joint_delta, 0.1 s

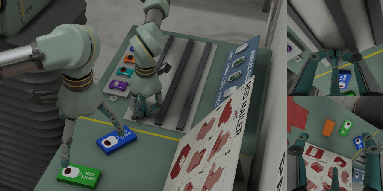R joints 113 64 -99 96 -123 125 79, 464 -411 220, 0 0 -100, 0 100 0, 142, tips 0 -82 147, 71 41 147, -71 41 147. L joints 81 0 -93 79 -131 103 51, 486 -79 9, 0 0 -100, 100 6 0, 8, tips 0 11 146, 12 -5 147, -11 -6 147. Torso joints 301. Camera 821 -1009 946, -26 70 -66, 93 36 2

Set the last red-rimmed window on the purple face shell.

L506501502503503504499492t500496498i492504496m507504496
